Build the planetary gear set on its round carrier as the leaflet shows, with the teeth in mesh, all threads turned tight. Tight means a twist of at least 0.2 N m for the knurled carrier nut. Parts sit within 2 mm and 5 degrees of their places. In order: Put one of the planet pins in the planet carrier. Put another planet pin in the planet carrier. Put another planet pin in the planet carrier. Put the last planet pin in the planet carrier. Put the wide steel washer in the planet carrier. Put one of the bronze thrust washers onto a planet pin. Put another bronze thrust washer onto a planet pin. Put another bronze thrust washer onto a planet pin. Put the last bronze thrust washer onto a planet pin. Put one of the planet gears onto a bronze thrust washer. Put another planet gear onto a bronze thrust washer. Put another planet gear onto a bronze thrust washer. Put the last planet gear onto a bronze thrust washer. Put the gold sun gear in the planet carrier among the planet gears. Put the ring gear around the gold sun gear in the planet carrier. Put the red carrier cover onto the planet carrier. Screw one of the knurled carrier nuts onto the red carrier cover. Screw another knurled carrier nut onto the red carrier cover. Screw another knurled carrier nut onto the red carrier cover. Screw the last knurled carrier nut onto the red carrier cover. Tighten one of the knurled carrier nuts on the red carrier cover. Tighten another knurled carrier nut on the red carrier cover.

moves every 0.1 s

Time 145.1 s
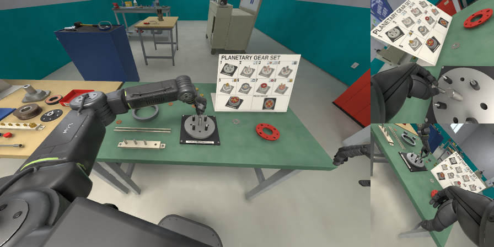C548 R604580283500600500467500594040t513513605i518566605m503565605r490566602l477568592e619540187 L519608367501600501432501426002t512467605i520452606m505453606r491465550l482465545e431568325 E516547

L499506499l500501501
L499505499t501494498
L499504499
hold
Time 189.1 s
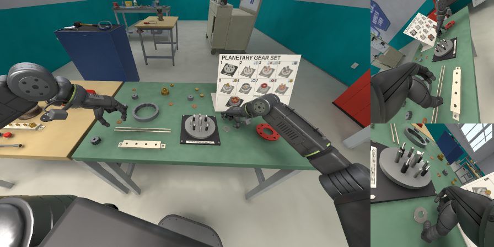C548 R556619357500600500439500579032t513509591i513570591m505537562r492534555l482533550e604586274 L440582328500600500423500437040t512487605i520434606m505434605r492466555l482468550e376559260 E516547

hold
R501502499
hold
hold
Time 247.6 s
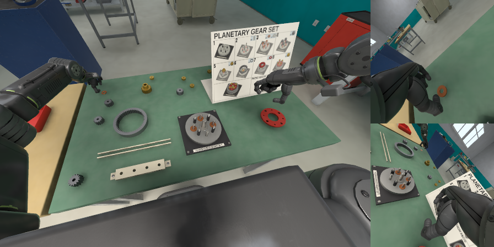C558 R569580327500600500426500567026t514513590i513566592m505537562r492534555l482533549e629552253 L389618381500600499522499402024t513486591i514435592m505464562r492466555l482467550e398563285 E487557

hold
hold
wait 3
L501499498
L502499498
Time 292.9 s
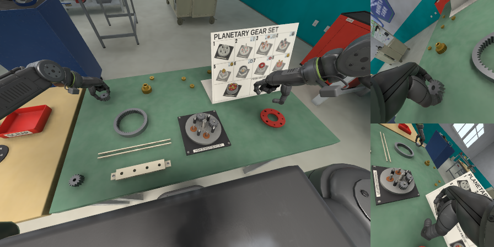C558 R569580327500600500426500567026t514513590i513566592m505537562r492534555l482533549e629551253 L407607359500600500447500415018t513482604i512441605m506462553r492466548l482466543e383556267 E487557

L542461483t501479494i503520493r500499499
L553473478500502500500t502477493i504523492r500499499
L559486476t503474492i504525491
L561494475500503499500t503473491i504526490e503490504
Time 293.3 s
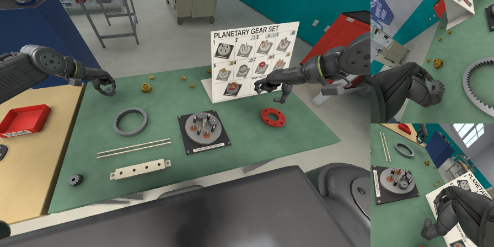C558 R569579327500600500426500567026t514513590i513566592m505537562r492534555l482533549e629551253 L424595352499600501446500416017t513481604i515441605m506462553r492464547l482465542e382549265 E487557

L562498475
L563499474499502499500
L563499474499502499500t505471490i499528489
L563499474
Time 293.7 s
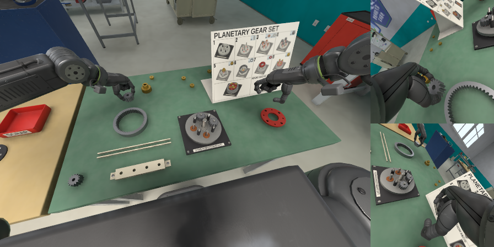C558 R569579327500600500426500567026t514513590i513566592m505537562r492534555l482533549e629551253 L446595344499600500444500417016t511481604i518442605m506462553r492464547l482465542e384546268 E487557

L562499475500502499500t507471489i500528488
L562499475500503500500t507470489i500529488e520492526
Re500503502 L561499475e523492528
L561499474500503500500e527493530
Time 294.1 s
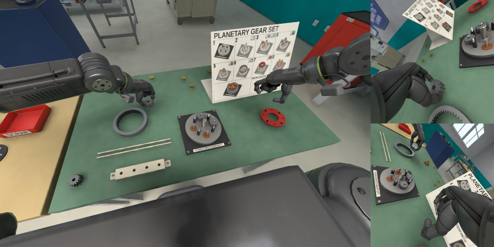C558 R569580327500600500426500567026t514513590i513566592m505537562r492534555l482533549e629551253 L468595336499600500441500419016t514481604i515442605m506462553r492464547l482465542e391544277 E487557

L562499474e532495532
L562499474500502499500e537496533
L561500474500502499500e540495532
L560500475500502499500e544496531
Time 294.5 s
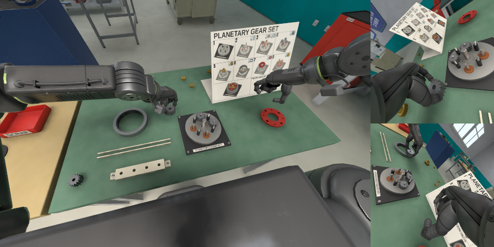C558 R569580327500600500426500567026t514513590i513566592m505537562r492534555l482533549e629552253 L490595327499600500440500420016t514481604i515442605m506462553r492464547l482465542e403542288 E487557

L559502476500502499500e546497529
L554506477500502499500e548503526
L538513483
L520518490
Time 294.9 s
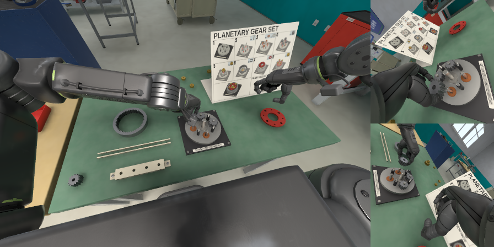C558 R568580327500600500426500567026t514513590i513566592m505537562r492534555l482533549e628552253 L508598319500600500438500422016t514481604i515442605m506462553r492464547l482465542e418542298 E487557

L506514496
L500507498
hold
hold
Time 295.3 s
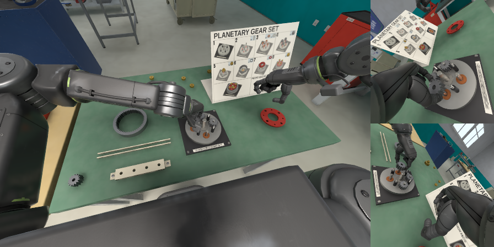C558 R568580327500600500426500567026t514513590i513566592m505537562r492534555l482533549e629552253 L510601319500600500438500422016t514481604i515442606m506462553r492464547l482465542e421545299 E487557

hold
hold
hold
L498499499
hold
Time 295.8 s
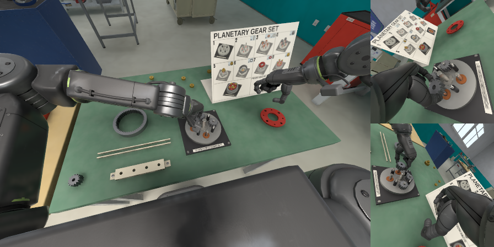C558 R568580327500600500426500567026t514513590i513566592m505537562r492534555l482533549e629552253 L510601319500600500438500422016t514481604i515442605m506462553r492464547l482465542e420545299 E487557

L498499499
hold
Lt505470489i502529488
hold
hold
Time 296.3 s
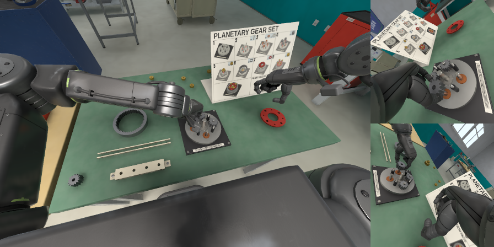C558 R568580327500600500426500567026t514513590i513566592m505537562r492534555l482533549e629552253 L510601319500600500438500422017t516481604i513442605m506462553r492464547l482465542e420545298 E487557

L499501499502499501500
L499502500503498502500
L499504499t499470489i505528489
L499505499
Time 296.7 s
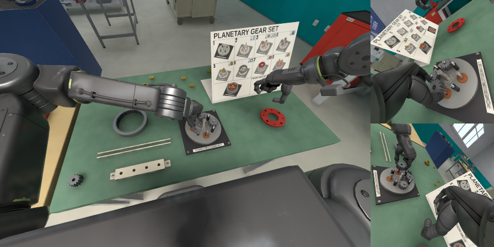C558 R568580327500600500426500567026t514513590i513566592m505537562r492534555l482533549e629552253 L510602319498600502439501421016t519481604i512442605m506462553r492464547l482465542e421545299 E487557

L499505499501499500500
L499505499
L499505499t499470489i505529488
L499505498500500500500
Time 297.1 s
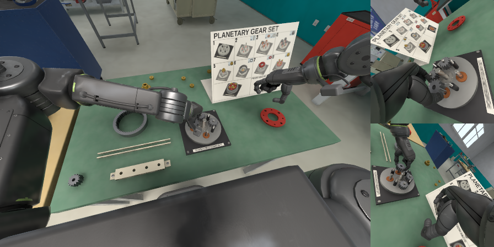C558 R568580327500600500426500567026t514513590i513566592m505537562r492534555l482533549e629552253 L510605319498600503440501420016t517481604i512442605m506462553r492464547l482465542e421547299 E487557

L499505499
L499506499
L499506499t499470489
L499506499
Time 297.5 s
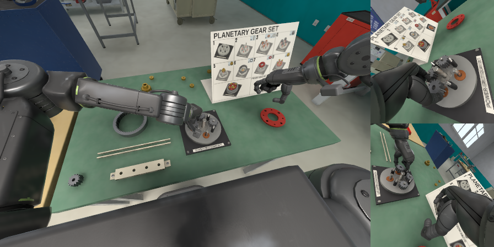C558 R568580327500600500426500567026t514513590i513566592m505537562r492534555l482533549e629552253 L510607319498600503440501420016t516481604i512442605m506462553r492464547l482465542e421549299 E487557

L500505499
L500505499
L499505499
L499505499
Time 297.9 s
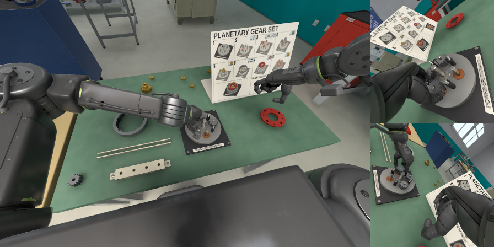C558 R568580327500600500426500567026t514513590i513566592m505537562r492534555l482533549e629552253 L510609319498600503440501420016t515481604i512442605m506462553r492464547l482465542e421550300 E487557

hold
Lt499470489i505530487
hold
hold
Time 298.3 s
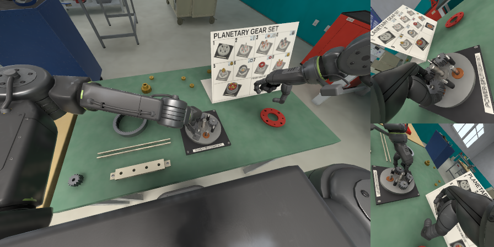C558 R568580327500600500426500567026t514513590i513566592m505537562r492534555l482533549e629552253 L510610319498600503440501420016t512481604i515442606m506462553r492464547l482465542e421551300 E487557

L499500499t502485496i501516495
Lt504500500i498501499
Lt504501500i498499500
Lt503501500i499499500
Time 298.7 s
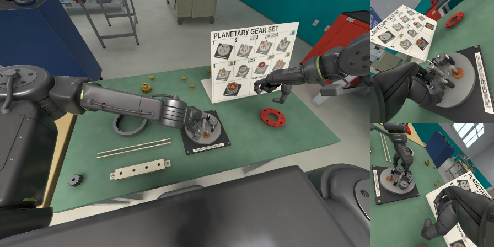C558 R568580327500600500426500567026t514513590i513566592m505537562r492534555l482533549e629552253 L510610319498600503440501420020t513483604i514440606m506462553r492464547l482465542e421551300 E487557

Lt501501500i499499500
Lt500501500i499499500
Lt499506500i499493500m500501503r500500502l500502502
Li499493499m500501506r500501503l500502504
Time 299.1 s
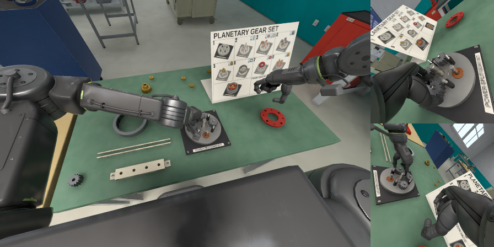C558 R568580327500600500426500567026t514513590i513566592m505537562r492534555l482533549e629552253 L510610319498600503440501420023t514486605i513437606m506463553r492464547l482465543e421551300 E487557

Lt499504500m500501507r500501506l500501503
Lt499500500i500499500m500501504r500501505l501501505
Li500501500m500501504
Lm500500503
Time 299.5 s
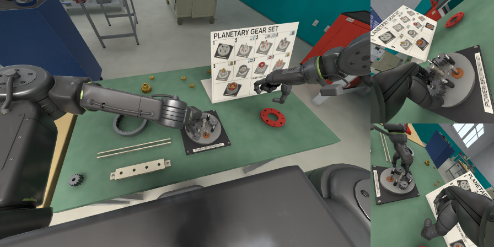C558 R568580327500600500426500567026t514513590i513566592m505537562r492534555l482533549e629552254 L510610319498600503440501420028t513489605i512432605m506465559r492466553l482468548e421551300 E487557

Lm499499504r500500502
Ll500500501
Lm499498504
Lm500497503
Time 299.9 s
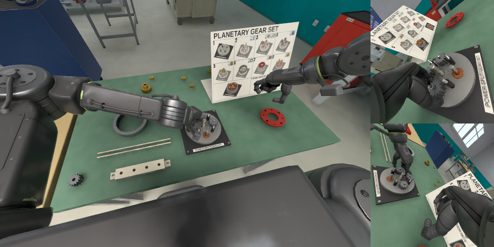C558 R568580327500600500426500567026t514513590i513566592m505537562r492534555l482533549e629552254 L510610319498600503440502420027t513489605i512433605m505464563r492466555l482468550e421551300 E487557

L499495499m500497503
L499486499e500488499
L499476499m500499500e499480498
L500469499i500501500
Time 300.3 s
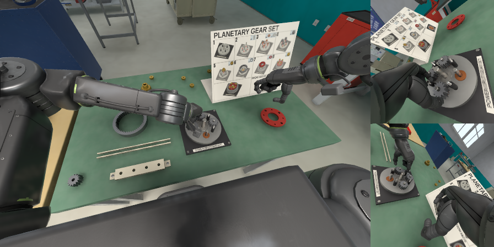C558 R568579327500600500426500567026t514513590i513566592m505537562r492534555l482533549e629552253 L510604319498600503440501420029t513489605i512433605m505462565r492466555l482468550e421547299 E487557

L491468496500502500500t500504500i500496500m500501498
L475473492499504500500
L457482487499507499500t500504500
L444491484498509499500
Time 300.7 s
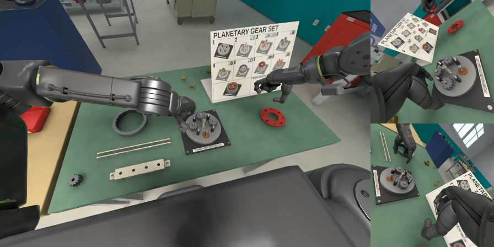C558 R568579327500600500426500567026t514513590i513566592m505537562r492534555l482533549e628552253 L500596316499600502435501424034t513492605i512429605m505463563r492466555l482468550e412541294 E487557

L438496482498510499500e437499455
L436499481498510500500e440500448
L437500480499511500500e443502441
L437500480499511500500
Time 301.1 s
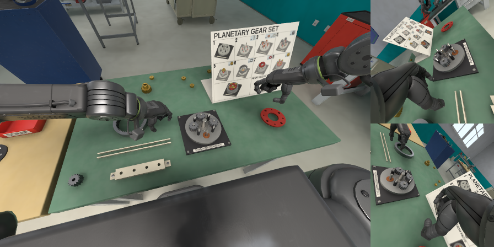C558 R569579327500600500426500567026t514513590i513566592m505537562r492534555l482533549e629552253 L478596310500600501426501433034t513493605i512429605m505463563r492466555l482468550e391542277 E487557

L436500480499510500500
L436500479499509500500
L437500477499508500500
L438500476499507501500
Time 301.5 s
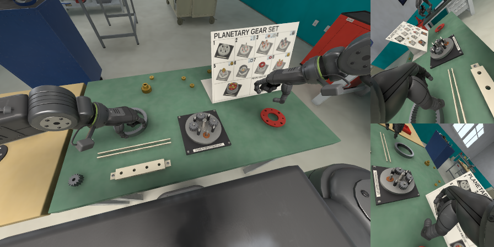C558 R569579327500600500426500567026t514513590i513566592m505537562r492534555l482533549e629552253 L456596303501600501419501441034t513493605i512429605m505463563r492466555l482468550e376546251 E487557

L439501473499506501500
L440501471
L442500468499500500500
L443500465499497501500
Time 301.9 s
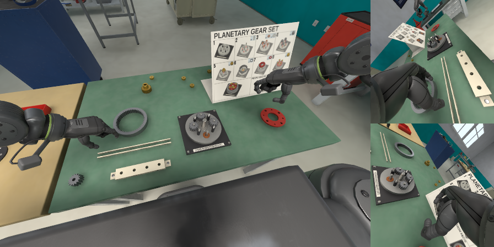C558 R569579327500600500426500567026t514513590i513566592m505537562r492534555l482533549e629552254 L436595293501600501418501443034t513493605i512429605m505463563r492466555l482468550e373552224 E487557

L445500462499494501500
L447501459499491501500e521522426
L449504458499489501500e527523429
L451510457499488500500e533522435
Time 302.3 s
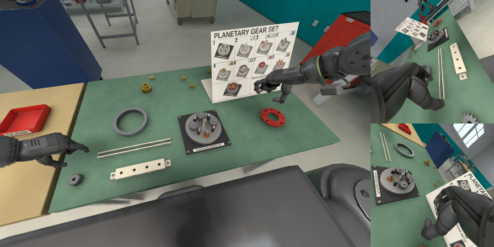C558 R569579327500600500426500567026t514513590i513566592m505537562r492534555l482533549e629552254 L417596280500600502424501435034t513493605i512429605m505463563r492466555l482468550e379560198 E487557

L458522463499489500500e532516446
L469537472499491501500e526510462
L482544483498494501500e515503478
L491539491e507501491
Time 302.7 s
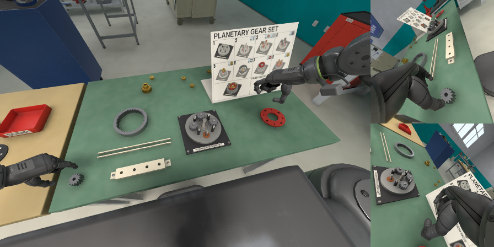C558 R569579327500600500426500567026t514513590i513566592m505537562r492534555l482533549e629552254 L407608271501600501431501427034t513493605i512429605m505463563r492466555l482468550e388564182 E487557

L497527496
L499514499500500501500
L500505499
hold
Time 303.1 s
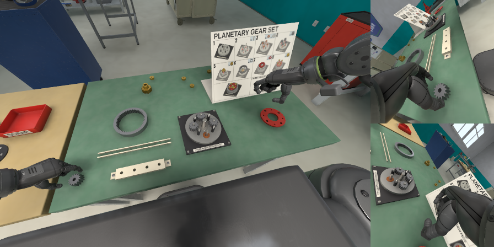C558 R569580327500600500426500567026t514513590i513566592m505537562r492534555l482533549e629552254 L406614270500600500432500427034t513493605i512429605m505463563r492466555l482468550e389564182 E487557

hold
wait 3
L501500501
hold
hold
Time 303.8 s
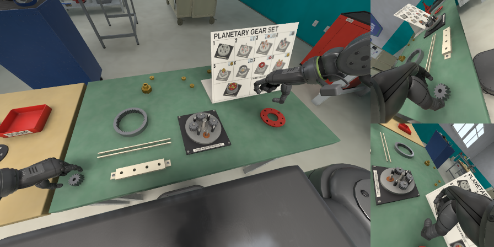C558 R569580327500600500426500567026t514513590i513566592m505537562r492534555l482533549e629552254 L407614271500600500432500427034t513493605i512429605m505463563r492466555l482468550e389564182 E487557

hold
L500506498
L500512497
L500516498
L500516499
